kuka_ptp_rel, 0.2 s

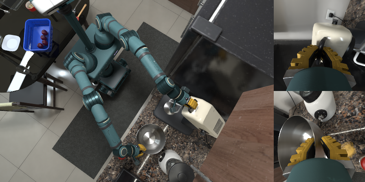R joints 10 54 -31 55 59 49 127, 773 -418 189, 65 29 -71, 2 -93 -36, 7. L joints -30 59 -10 34 -52 39 136, 834 -40 475, 92 5 -39, -39 -1 -92, 3. Torso joints 196. Camera 625 -263 1351, -9 14 -99, 83 55 0

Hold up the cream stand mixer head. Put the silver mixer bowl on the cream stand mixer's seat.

R: PTP_REL {A1 -0.55, A2 -0.30, A3 0.06, A4 0.84, A5 0.03, A6 -0.57, A7 -0.10}
R: GRIP(1.3)
L: GRIP(0.0)
